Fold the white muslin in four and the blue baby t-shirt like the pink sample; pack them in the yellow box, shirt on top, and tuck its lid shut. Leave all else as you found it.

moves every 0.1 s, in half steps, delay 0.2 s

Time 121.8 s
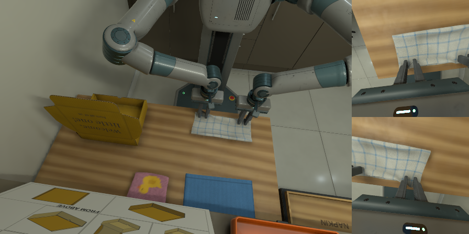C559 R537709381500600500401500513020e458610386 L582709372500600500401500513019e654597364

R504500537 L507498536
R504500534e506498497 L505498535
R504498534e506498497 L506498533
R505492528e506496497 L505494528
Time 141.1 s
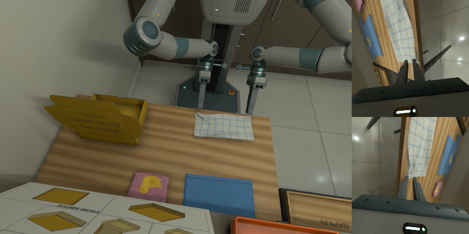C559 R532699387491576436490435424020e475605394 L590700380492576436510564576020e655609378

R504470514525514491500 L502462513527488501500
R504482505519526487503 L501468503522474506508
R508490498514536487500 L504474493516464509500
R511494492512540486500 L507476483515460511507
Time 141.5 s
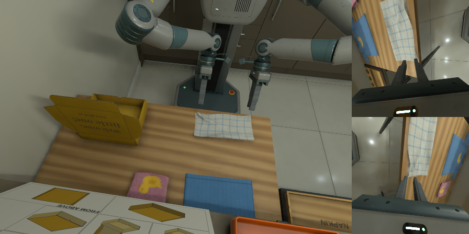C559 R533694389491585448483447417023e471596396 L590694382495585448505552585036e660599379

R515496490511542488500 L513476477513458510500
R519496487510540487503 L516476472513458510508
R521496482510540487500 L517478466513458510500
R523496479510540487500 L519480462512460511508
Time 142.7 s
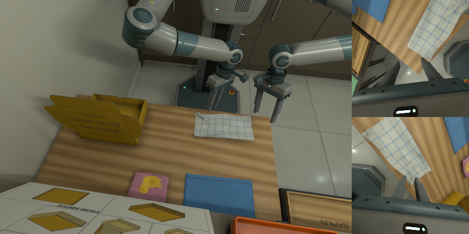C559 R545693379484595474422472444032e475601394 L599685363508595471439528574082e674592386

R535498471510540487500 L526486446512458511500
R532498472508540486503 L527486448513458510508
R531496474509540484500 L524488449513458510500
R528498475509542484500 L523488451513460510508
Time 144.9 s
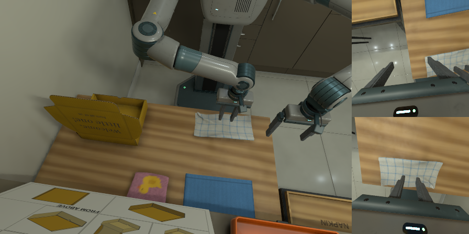C559 R559692366500600501401500513038e480610393 L611680339500600500401500513120e679594388

R498518503500498500503
R500532504
R501540503498496499500
R502546505
R502548505498496499500
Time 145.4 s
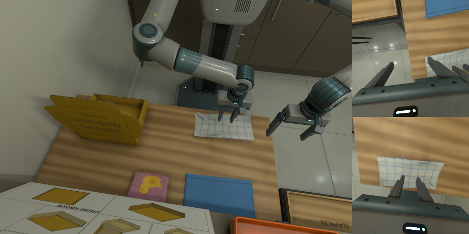C559 R559697366500600501401500512041e480613393 L611680339500600500401500513120e679594388

R503546504
R503542504500496500500
R501536503 L499498502
R501528503498496499500
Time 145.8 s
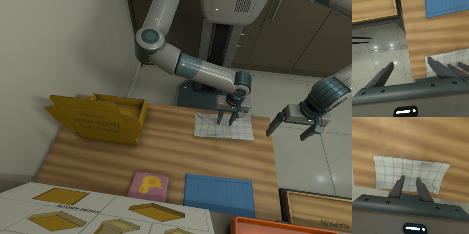C559 R560704367500600500400500510041e481618393 L611680339500600500401500513120e679594388

R498518503
hold
hold
hold
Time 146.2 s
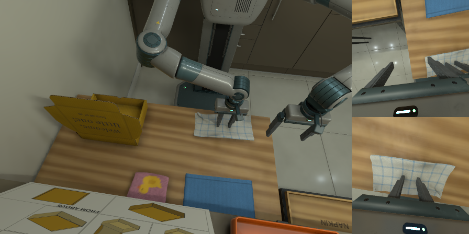C559 R560708367500600500400500508041e481620394 L611680339500600500401500513120e679594388

R499498502
hold
R499500502
R499504502
R499508502
R499508502
R499508502
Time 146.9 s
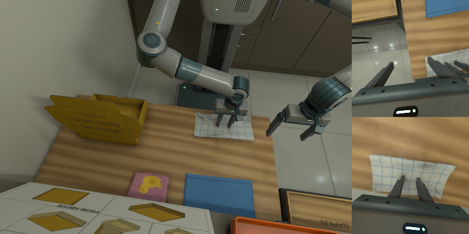C559 R560709367500600500400500508041e481621394 L611680339500600500401500513120e679594388

hold
R499506502500500500493
hold
hold
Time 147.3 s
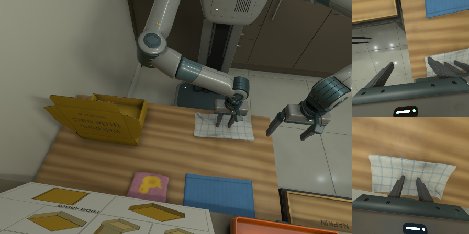C559 R560709367500600500400500508035e482621394 L611680339500600500401500513120e679594388

R498504503
R498504503500500500494
hold
hold
hold
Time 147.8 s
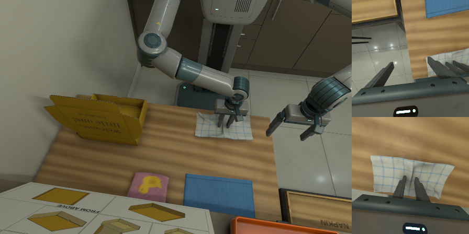C559 R560709367500600500400500508029e482621394 L611680339500600500401500513120e678594388

R498504503500500500493
hold
hold
hold
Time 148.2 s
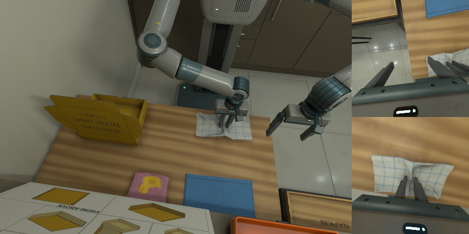C559 R560709367500600500400500508022e482621394 L611680339500600500401500513120e679594388

R496504503500500500494
hold
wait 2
R497504501500500500494
hold
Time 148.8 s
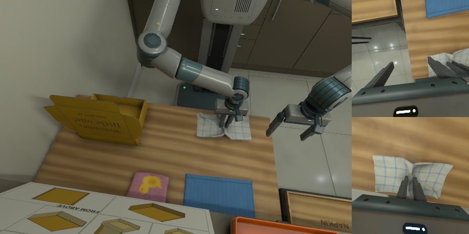C559 R560709367500600500400500508017e482621394 L611680339500600500401500513120e679594388

hold
hold
R498504503499500502496
hold
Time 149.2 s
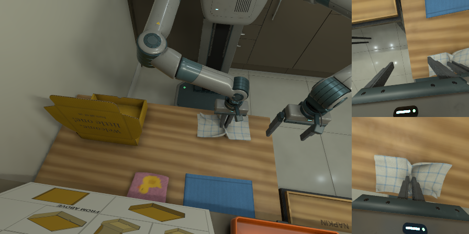C559 R560709367500600500400500508011e482621394 L611680339500600500401500513120e679594388

hold
hold
hold
hold
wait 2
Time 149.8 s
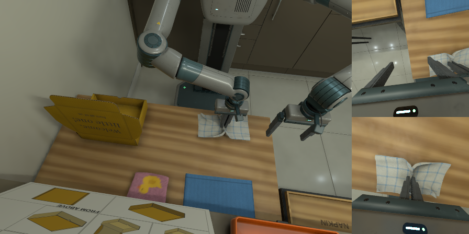C559 R560709367500600499400500508006e482621394 L611680339500600500401500513120e679594388

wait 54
R496496503
R496486503
R497474501501500498500
R497464501
R497458501501500498495
R497454501
R497452501
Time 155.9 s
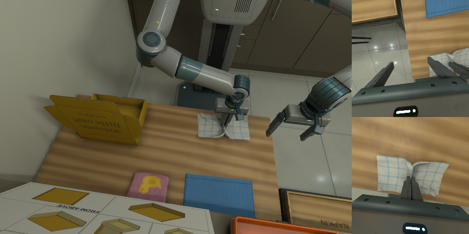C559 R560706367500600500400500508005e481618394 L611680339500600500401500513120e679594388

R497450501
R497448501
R497448501
R497450501
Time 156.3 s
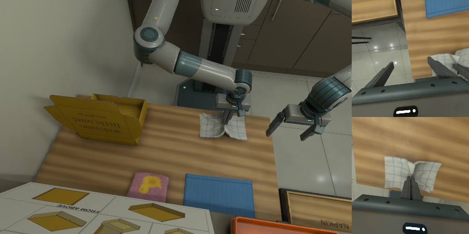C559 R559698366500600500400500508002e480613393 L611680339500600500401500513120e679594388

R495452502
R493452501
R488452500502502501500
R483454502
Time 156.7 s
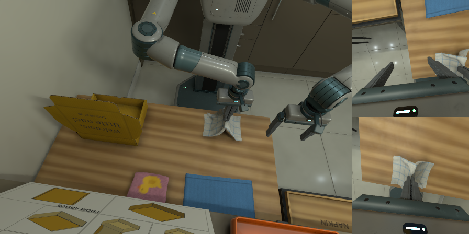C559 R559690366500600500400500508002e479609393 L611680339500600500401500513120e679594388

R477452501500504500500
R469450501
R465450501500504500500
R464452503
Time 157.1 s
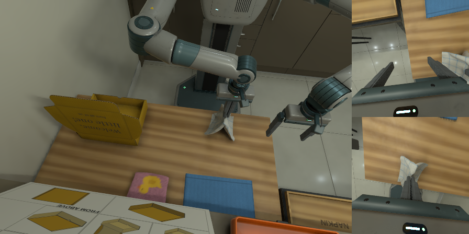C559 R556683366500600500400500509002e476604394 L611680339500600500401500513120e679594388

R462454502
R465458501500504500500
R467462502
R471468502500504500500
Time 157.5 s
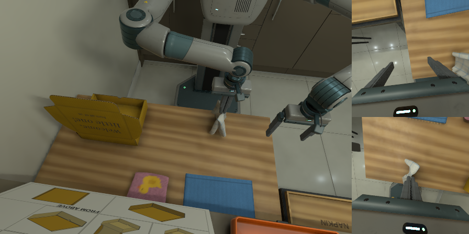C559 R551675366500600500401500511002e470600396 L611680339500600500401500513120e679594388

R477474503
hold
R494490503
hold
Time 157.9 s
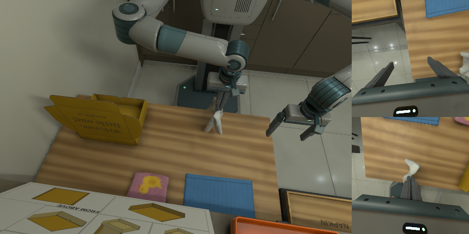C559 R547670366500600500401500513002e467597397 L611680339500600500401500513120e679594388

hold
R499498502
hold
hold
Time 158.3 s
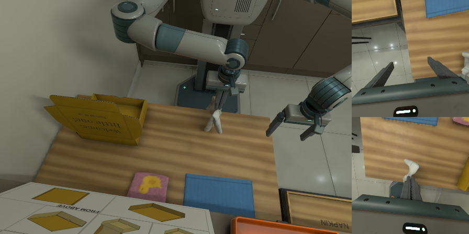C559 R546669366500600501401500513002e467597397 L611680339500600500401500513120e679594388

hold
hold
hold
hold
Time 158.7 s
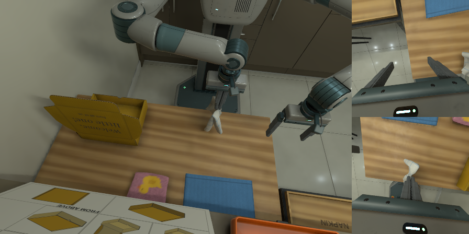C559 R546669366500600501401500513002e467597397 L611680339500600500401500513120e679594388

hold
hold
hold
hold
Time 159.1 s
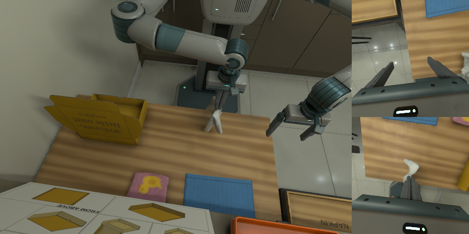C559 R546669366500600501401500513002e467597397 L611680339500600500401500513120e679594388

hold
hold
hold
hold
hold
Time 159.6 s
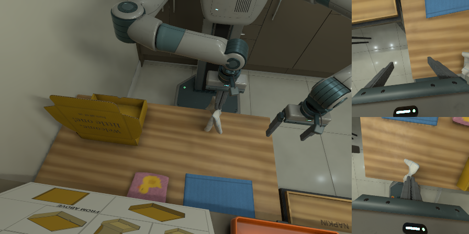C559 R546669366500600501401500513002e467597397 L611680339500600500401500513120e679594388

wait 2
R491506504499502497500
R482514504
R474522506498502495500
R468526505
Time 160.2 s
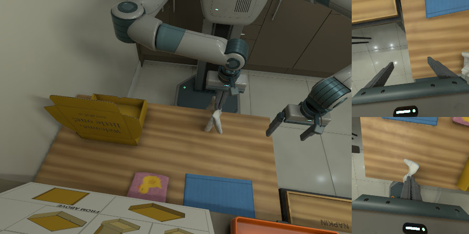C559 R546670366501600500401501513002e466598398 L611680339500600500401500513120e679594388

R464530507498500495500
R462532506
R459532507498500495500
R459530507
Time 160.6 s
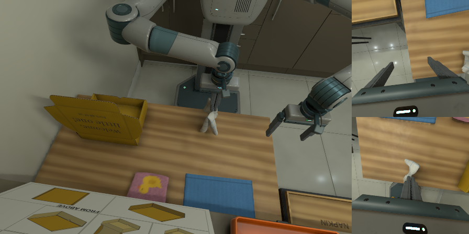C559 R541675366503600500401503514002e459601400 L611680339500600500401500513120e679594388

R459526507499500493500
R459522507498500492500
R459520507499500490500
R459518507498500487500
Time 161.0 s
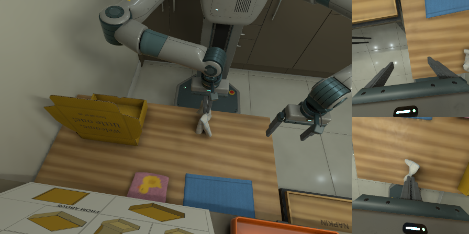C559 R534680367506600499401506513002e452605405 L611680339500600500401500513120e679594388

R457516508498500487500
R457514508498500487500
R456516509498500487500
R457516508498500487500e452512540
